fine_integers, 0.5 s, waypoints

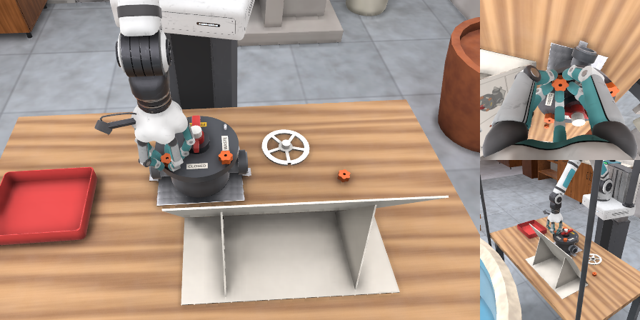R 489 112 128, 0 0 -100, -89 45 0, 26, tips 0 -21 147, 20 -7 147, 12 17 147, -14 17 147, -19 -6 147. Camera 969 345 724, -64 -11 -76, -17 99 1
48881,11202,12796,16521,-26700,-22,2650,0,-2051,14698,1971,-679,14674,1210,1747,14733,-1353,1732,14728,-1933,-610,14691

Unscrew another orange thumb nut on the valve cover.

48821,11250,13117,5002,-31033,4,3779,0,-2654,14620,2676,-868,14552,1661,2269,14600,-1589,2177,14635,-2482,-803,14612
